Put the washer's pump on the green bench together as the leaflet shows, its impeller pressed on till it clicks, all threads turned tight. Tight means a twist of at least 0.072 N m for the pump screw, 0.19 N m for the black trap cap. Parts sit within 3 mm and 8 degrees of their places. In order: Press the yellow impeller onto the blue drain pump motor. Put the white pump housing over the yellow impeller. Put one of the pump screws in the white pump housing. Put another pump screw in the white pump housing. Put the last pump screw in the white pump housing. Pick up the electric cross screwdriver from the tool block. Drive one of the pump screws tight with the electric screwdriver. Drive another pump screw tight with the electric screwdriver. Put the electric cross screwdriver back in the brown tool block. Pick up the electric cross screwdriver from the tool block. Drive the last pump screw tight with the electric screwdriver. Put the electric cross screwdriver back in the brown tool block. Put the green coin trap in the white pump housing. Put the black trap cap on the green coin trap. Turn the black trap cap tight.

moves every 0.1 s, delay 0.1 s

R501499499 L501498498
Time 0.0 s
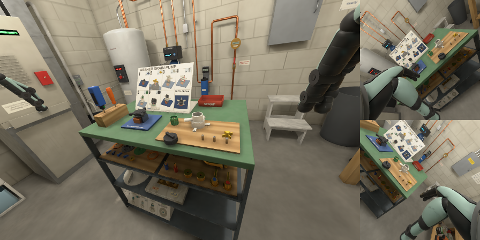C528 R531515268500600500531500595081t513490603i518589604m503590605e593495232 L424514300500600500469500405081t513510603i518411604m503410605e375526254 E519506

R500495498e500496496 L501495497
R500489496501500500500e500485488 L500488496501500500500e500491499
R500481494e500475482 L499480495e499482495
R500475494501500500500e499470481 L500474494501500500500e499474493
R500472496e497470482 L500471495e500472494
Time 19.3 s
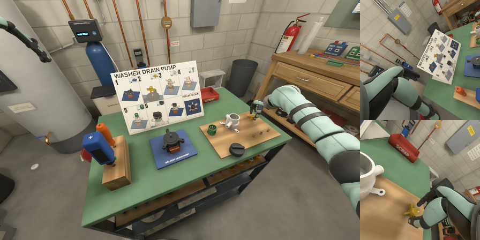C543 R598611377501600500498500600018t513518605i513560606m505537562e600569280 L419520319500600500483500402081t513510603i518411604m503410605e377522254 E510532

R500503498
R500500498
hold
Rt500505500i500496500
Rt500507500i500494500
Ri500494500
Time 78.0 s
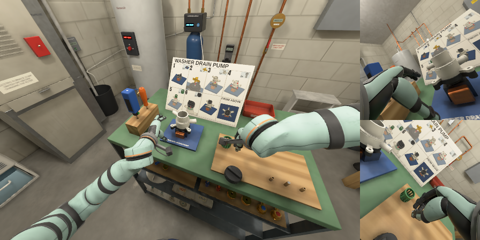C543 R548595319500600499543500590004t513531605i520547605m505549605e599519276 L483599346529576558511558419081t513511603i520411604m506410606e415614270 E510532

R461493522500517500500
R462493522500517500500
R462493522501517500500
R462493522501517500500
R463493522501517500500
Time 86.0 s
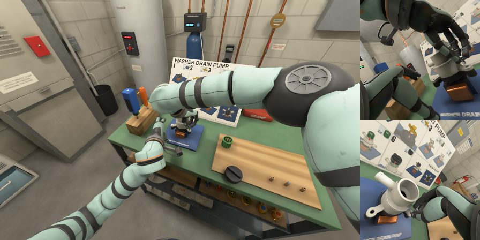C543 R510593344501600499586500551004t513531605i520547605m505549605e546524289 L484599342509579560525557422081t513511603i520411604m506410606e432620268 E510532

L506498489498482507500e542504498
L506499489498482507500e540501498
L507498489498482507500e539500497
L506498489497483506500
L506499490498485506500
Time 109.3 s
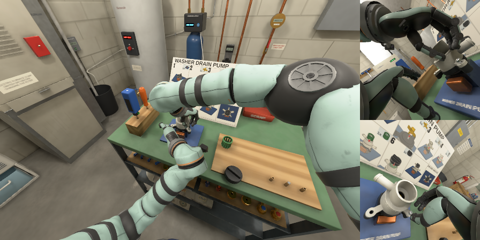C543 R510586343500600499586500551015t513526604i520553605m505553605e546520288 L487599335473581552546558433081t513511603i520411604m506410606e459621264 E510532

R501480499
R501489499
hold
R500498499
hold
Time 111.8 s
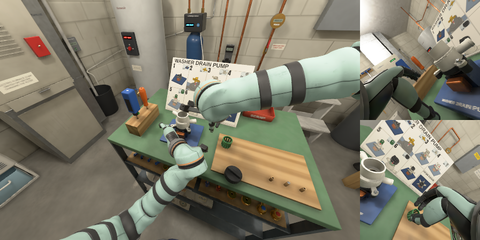C543 R535581327500600501551499586017t513525604i520554605m505554605e588512279 L487599335473581552546558433081t513511603i520411604m506410606e459621264 E510532

R531499479499483499500
R531500479499482499500
R531501479499482500500
R530502480499483500500
R530504480500483500500
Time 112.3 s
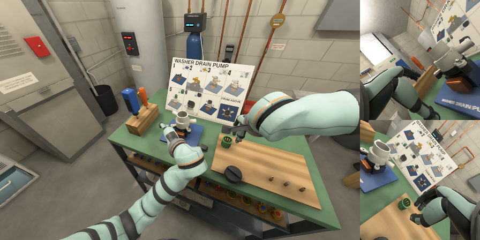C543 R552582316500600500519500598017t513525604i520554605m505554605e613519263 L487599335473581552546558433081t513511603i520411604m506410606e458621264 E510532

R529507480500483500500
R529509480499483500500
R528511481499482500500
R527513481500482500500
R527515481500483500500
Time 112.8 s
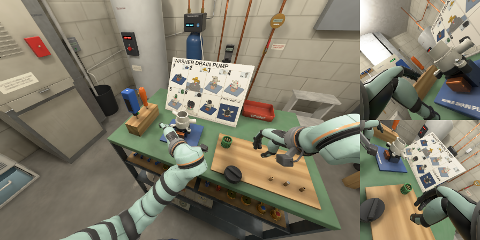C543 R568589305499600501485499599017t513525604i520554605m505554605e629527237 L487599335472581552546558433081t513511603i520411604m506410606e458621264 E510532

R527516482499483499500
R526517482499482499500
R526517482500482500500
R525517482500482500500
R525517483500483500500
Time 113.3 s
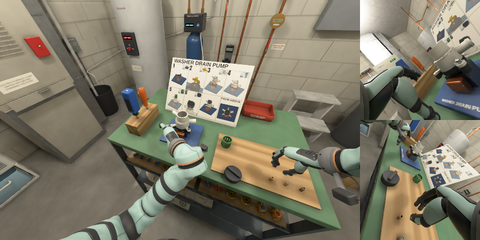C543 R585600294499600500450499587017t513525604i520554605m505554605e632529218 L487599335472581552546558433081t513511603i520411604m506410606e458621265 E510532

R520516487500486500500
R514515490500490499500
R507509494500495499500
hold
hold
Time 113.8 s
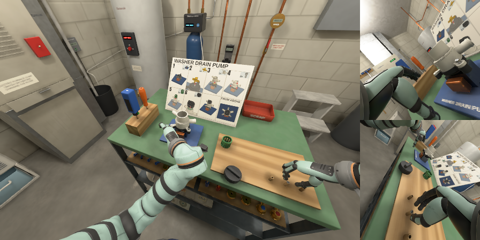C543 R591606291499600500440499580017t513525604i520554605m505554605e632529213 L487599335472581552546558433081t513511603i520411604m506410606e458621265 E510532

hold
hold
hold
R497498500500499500500
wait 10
R499505498
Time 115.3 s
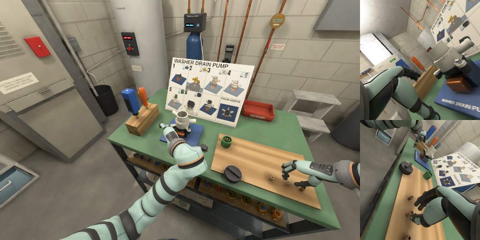C543 R590606291499600500440499580017t513525604i520554605m505554605e632529214 L487599335472581552546558433081t513511603i520411604m506410606e458621265 E510532

R499510498
R500509499500500499500
R499506499
R499502499
hold
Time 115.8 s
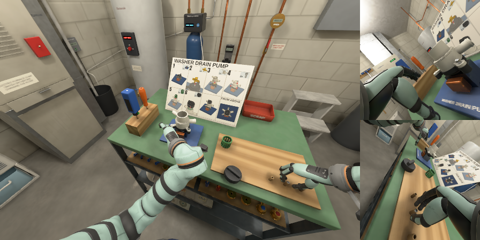C543 R590610291500600500440500580017t513525604i520554605m505554605e633530216 L487599335472581552546558433081t513511603i520411604m506410606e458621265 E510532

hold
Rt500502500i500498500m500497500
Rt500505500i500495500m500495500
Rm500495500
Rt500504500i500495500m500496500
Rt500503499i500498499m500498499
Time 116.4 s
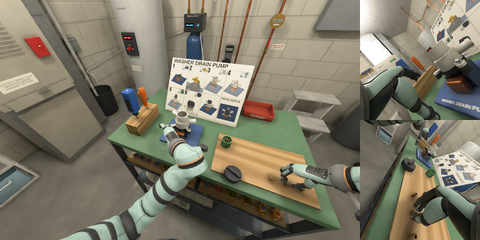C543 R590610291500600500440500580008t513529604i520550605m505550605e633530216 L487599335472581552546558433081t513511603i520411604m506410606e458621265 E510532

Rt500501500i500498500m500499500
Rt500502499m500498499
hold
hold
Rt500501500
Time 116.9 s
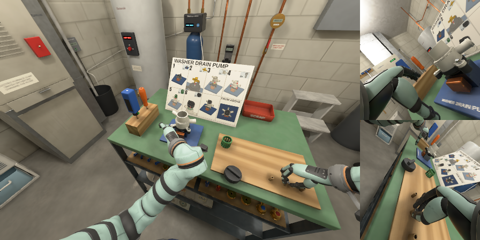C543 R590610291500600500440500580004t513531604i520548605m505548605e633530216 L487599335472581552546558433081t513511603i520411604m506410606e458621265 E510532

Ri499499499
R498496499
R498493499
R499491499
R499490499
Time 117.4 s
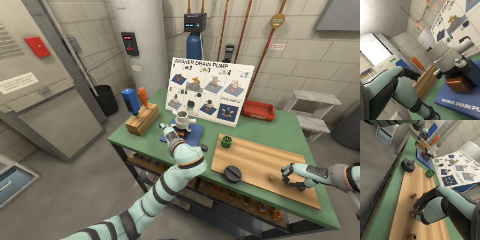C543 R590609291500600500440500580004t513531604i519548605m505547605e633530215 L487599335472581552546558433081t513511603i520411604m506410606e458621265 E510532

R499487500
R499486500t500502499
R499491499
hold
hold
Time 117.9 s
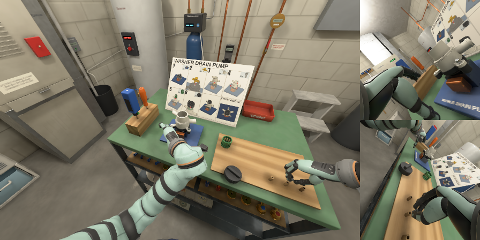C543 R590604291500600500440500580003t513531604i519548605m505547605e632529213 L487599335472581552546558433081t513511603i520411604m506410606e458621265 E510532

hold
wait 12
Rm500499500
hold
hold
Rt499502500
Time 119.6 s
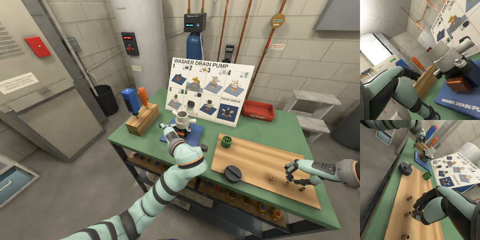C543 R590604291500600500440500580003t513531603i520548605m505547605e632529213 L487599335472581552546558433081t513511603i520411604m506410606e458621265 E510532

hold
hold
hold
hold
Rm500498499
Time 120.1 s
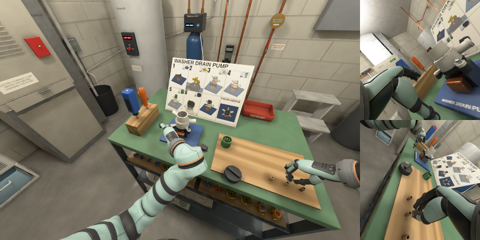C543 R590604291500600500440500580003t512532604i519548605m505547605e632529213 L487599335472581552546558433081t513511603i520411604m506410606e458621265 E510532

Rt501502499
hold
hold
hold
hold
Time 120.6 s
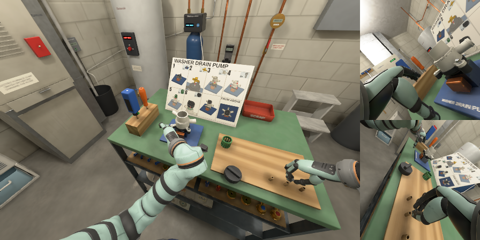C543 R590604291500600500440500580003t513532604i520548605m505547605e632529213 L487599335472581552546558433081t513511603i520411604m506410606e458621265 E510532

hold
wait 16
R488491504500501500500 L488496504503501503500
R476484509 L477493509506502506500
R464480514 L468491513507502509500e459498515
R456478518500501500500 L463490515509503511500
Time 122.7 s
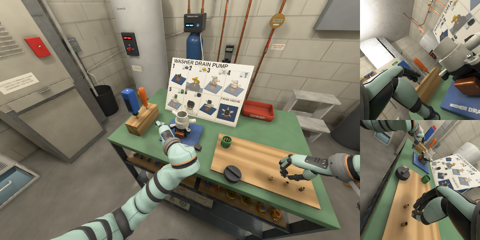C543 R581599295500600500440500580003t513532604i520548605m505547605e632529219 L478597339467574558539567437081t513511603i520411604m506410606e447621269 E510532

R453478519500502500500e495496543 L468491514508503510500
R453478518e491494546 L476493510506502507500
R455477519500501500500e487492547 L487495504
R454478519500502501500 L496497500501500501500
R453479518
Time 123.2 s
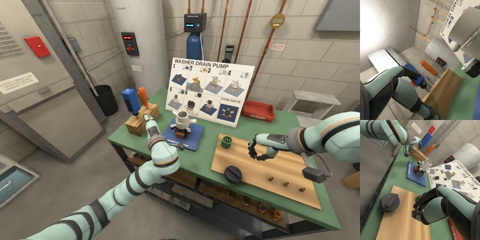C543 R556587306500600499443501582003t513532604i520548605m505547605e627526245 L468594344461565566529576442081t513511603i520411604m506410606e433619272 E510532

R454480519501501500500
R453482521501501500500
R452486522501502500500
R452490523e460491540
R453493525501501501500
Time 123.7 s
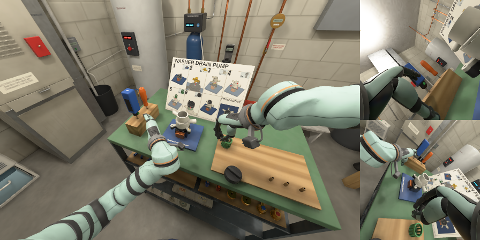C543 R530579319501600499445501584003t513532604i520548605m505547605e608520269 L468594344461565566529576442081t513511603i520411604m506410606e433619272 E510532

R454495526501501501500
R454498526501501501500
R455500527501502501500
R456501528
R458506530
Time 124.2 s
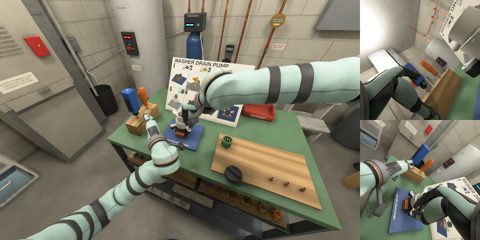C543 R504578334500600499447501585003t513532604i520548605m505547605e584521285 L468594344461565566529576442081t513511603i520411604m506410606e433619272 E510532

R462512532501501500500
R473521532501502500500
R484528530502502501500
R493525520
R500518509
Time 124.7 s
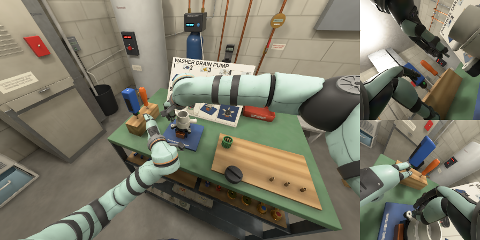C543 R491590350501600499449501586003t513532604i520548605m505546605e565533292 L468594344461565566529576442081t513511603i520411604m506410606e433619271 E510532

R502509502
hold
hold
hold
hold
R501499499
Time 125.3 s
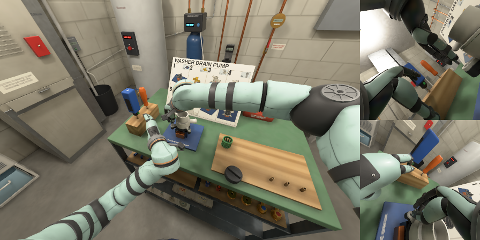C543 R491593351500600500449500586003t513532604i520548605m505546605e565535292 L468594344461565566529576442081t513511603i520411604m506410606e433619272 E510532

R502499499
R503499499
hold
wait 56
L500498500500501500500
L497498507498507499500
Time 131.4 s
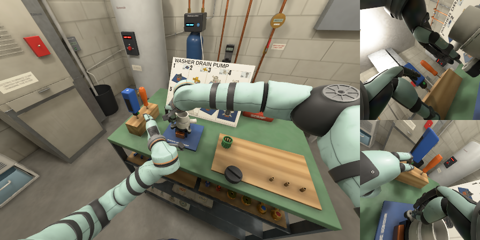C543 R491593351500600500449500586003t513532604i520548605m505546605e566535292 L468594344462565566529576442081t513511603i520411604m506410606e433618272 E510532

L493497515497513497500
L491496518496516496500
L492496519496518496500e462481509
L494496520496518496500e460477510
L496496520496518496500
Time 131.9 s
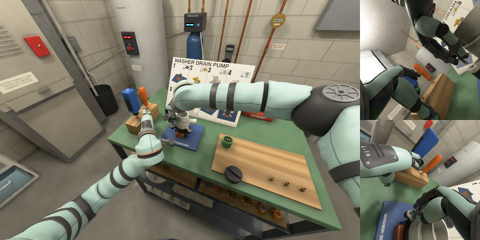C543 R491593351500600500449500586003t513532604i520548605m505546605e566535292 L465593353483571569516571431081t513511603i520411604m506410606e415610276 E510532

L499497520496518496500
L503497519496518496500
L508497516496518496500
L514497511496518496500
L517498505496517496500
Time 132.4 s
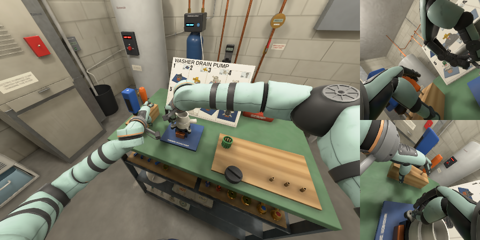C543 R492593351500600500449500586003t513532604i520548605m505546605e566535292 L468593364511576564496564424081t513511603i520411604m506410606e402598280 E510532

L517498501496515497500e490481508
L511498499498510498500
hold
hold
hold
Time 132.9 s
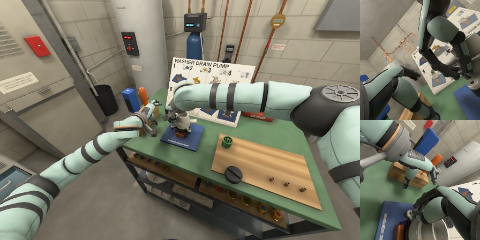C543 R492593351500600500449500586003t513532604i520548605m505546605e566535292 L474593365525578557485562423081t513511603i520411604m506410606e399593282 E510532

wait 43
R502500498
R502501498
R502501499
R501500499
hold
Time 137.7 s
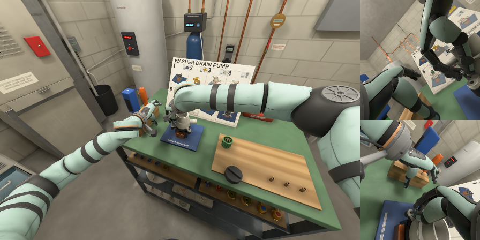C543 R492594351500600500449500586003t513532604i520548605m505546605e566536293 L474593365525578557485562423081t513511603i520411604m506410606e399593282 E510532

hold
hold
hold
hold
R501498498
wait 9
R501499499
R501500499
R501501499
R501501499
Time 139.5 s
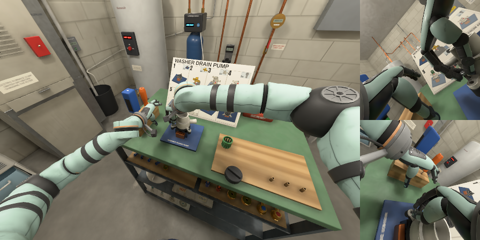C543 R492595351500600500449500586003t513532604i520548605m505546605e566536293 L474593365525578557485562423081t513511603i520411604m506410606e399593282 E510532

hold
R501499498
hold
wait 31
R500500498
R500502498
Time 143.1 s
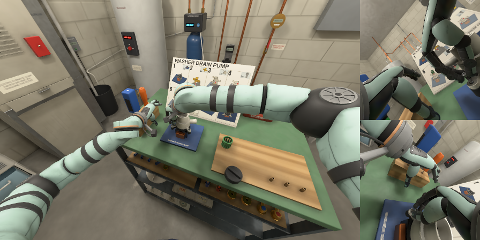C543 R492595351500600500449500586003t513532604i520548605m505546605e566536293 L474593365525578557485562423081t513511603i520411604m506410606e399593282 E510532

hold
R501500498t500501500m500499500
Rm500499500
R501499499t500499500i500501500m500501500
Rt500499500i500502500m500502500
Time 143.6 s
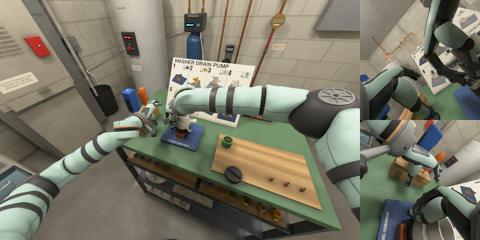C543 R492596351500600500449500586004t513531604i520548605m505547605e566537293 L474593365525578557485562423081t513511603i520411604m506410606e399593282 E510532

Rt500498500i500503500m500503500
Rt500497500i500503500m500503500
Rm500504500
Rt500497500i500502500
R501497498m500503500
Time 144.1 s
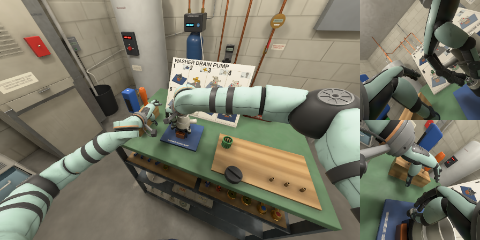C543 R492596351500600500449500586011t513528604i520552605m505551605e566537293 L474593365525578557485562423081t513511603i520411604m506410606e399593282 E510532

R501492498e498496500
R501486499t500499501e498492499
R501484499
R501486498
R501491498
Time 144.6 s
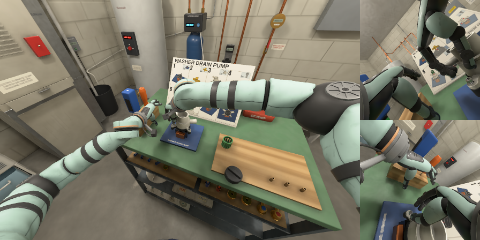C543 R492591351500600500449500586014t512526605i520552605m505553605e566533292 L474593365525578557485562423081t513511603i520411604m506410606e399593282 E510532

hold
L501498499
hold
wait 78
R504488500506498500500t500496500i500504501m500504501 L497486499497501497500t500494502i500505501m500504500
R506476501512496501500t500490500i500510501m500509501 L493472500493502494500m500505500
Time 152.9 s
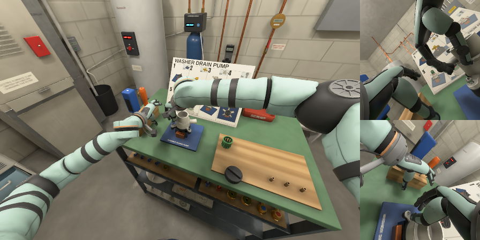C543 R492590351500600501449499586014t512526605i520553605m505553605e568531292 L474592365526578556485561422081t513511603i520412605m506410606e398591283 E510532

R508471500515496501500t500485499i500515500m500514500 L491461501490504492500t500495501
R511472501516495501500t500483500i500517500m500517500 L488455502489505490500t500496501m500499500
R515477505517495501500t500485500i500514500m500515500 L486452502488505489500t500496500i500501500m500499500
R520484509517495502500m500509500 L487451502488505489500t500499500m500501500
R524492512517495502500 L487451502488505489500t500498500m500503500
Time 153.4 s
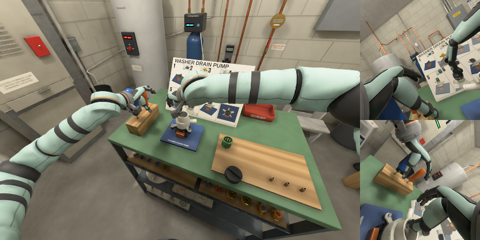C543 R498576355497595531442473577055t512506605i520573606m506573606e580528289 L468570366544582537488547412075t513503605i520417606m506413606e390570287 E510532

R526500513517495501500 L486452502487505489500t500503500i500499500
R526506513517495501500 L482455503487505489500
R525509512516495501500 L476459503488505489500
R523511511515496501500 L467473503488505489500
R519510509513497501500 L460492504488505489500
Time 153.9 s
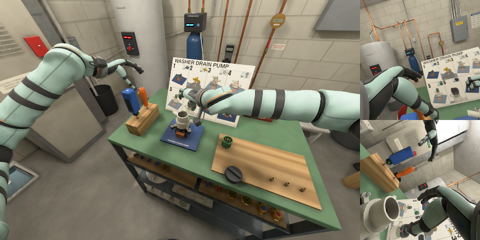C543 R511577363491581559436450558060t512503605i520575606m506575605e594543285 L457546367563577513487527405077t513505605i520416605m506416606e387556287 E510532

R512506505508498501500 L462514505487505489500
L469531504487505489500
R501500500 L476539503488504489500
L482541502489504490500
L487535501490504492500
